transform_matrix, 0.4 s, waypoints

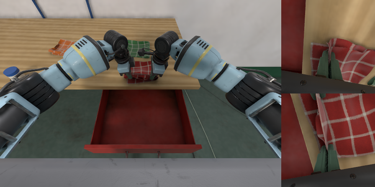R 620 -59 823, 10 19 -98, 99 0 10, 3. L 627 56 823, 10 -18 -98, 100 1 10, 3. Base. Head 0 55. Camera 195 0 1275, 57 0 -82, 0 -100 0
right matrix: -0.019 0.995 0.100 0.620 0.982 0.000 0.187 -0.059 0.187 0.101 -0.977 0.823; gripper: 0.003
left matrix: 0.007 0.995 0.096 0.627 0.983 0.011 -0.181 0.056 -0.182 0.096 -0.979 0.823; gripper: 0.003
base: 0.000 0.000 0.000
head: 0.000 0.960

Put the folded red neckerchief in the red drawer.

right matrix: -0.019 0.995 0.100 0.621 0.982 0.000 0.187 -0.059 0.186 0.102 -0.977 0.814; gripper: 0.000
left matrix: 0.007 0.995 0.096 0.628 0.984 0.010 -0.180 0.057 -0.180 0.096 -0.979 0.814; gripper: 0.000
